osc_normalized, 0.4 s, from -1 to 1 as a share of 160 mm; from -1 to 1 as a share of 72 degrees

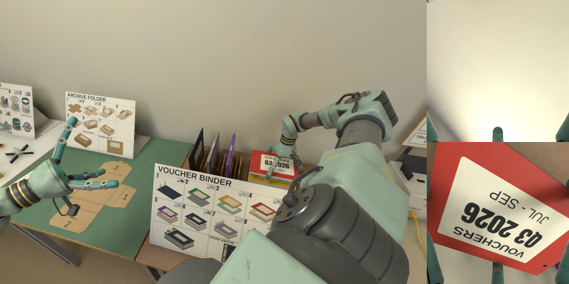R 244 -710 74, 0 0 -100, 90 44 1, 142, tips 0 -87 143, 80 46 140, -81 47 139. L 542 -147 363, -8 -100 0, 50 -4 -87, 142, tips 0 108 128, 95 -55 129, -96 -55 128. Base. Head -49 40. Camera 82 -68 725, 50 -57 -65, -75 -66 0

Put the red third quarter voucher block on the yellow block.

[-0.002, 0.002, -0.009, 0.000, 0.000, 0.000, -1.00, 0.000, 0.000, 0.000, -0.008, 0.004, 0.000, 0.000, 0.000, 0.000, 0.000, 0.000, 0.000, 0.000, 0.000, 0.000, -1.00, 0.000, 0.000, 0.000, 0.000, 0.000, 0.000, 0.000, 0.000, 0.000, 0.000, 0.000, 0.000, 0.000, 0.000]
